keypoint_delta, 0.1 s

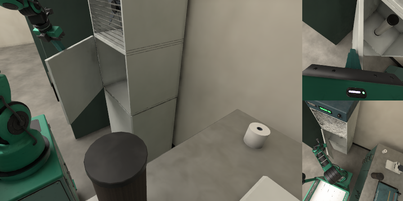R -464 334 920, 13 90 42, 95 0 -31, 0. Camera 1319, 0 57 82, 100 0 0

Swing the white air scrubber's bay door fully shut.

R548502491515496503513496499
